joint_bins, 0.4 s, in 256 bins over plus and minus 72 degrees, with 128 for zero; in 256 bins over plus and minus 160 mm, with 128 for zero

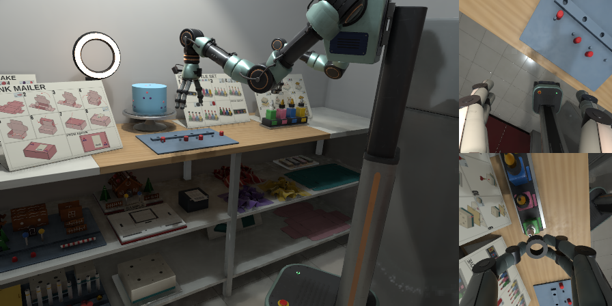R joints 17 43 93 43 -109 -137, 478 -467 210, 1 0 -100, -75 66 0, 23, tips 0 -21 145, 12 20 146, -12 20 147. L joints 38 -6 78 -5 -115 91, 589 196 220, 0 0 -100, 0 -100 0, 126, tips 0 75 145, 12 -74 147, -12 -74 147. Torso joints 891. Base. Camera -117 1307 466, 41 -86 -32, -89 -45 6

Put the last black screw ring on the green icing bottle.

132 126 119 126 131 189 17 128 128 128 128 128 128 128 128 128 128 128 128 128 128 128 255 128 128 128 128 128 128 128 128 128 128 128 128 128
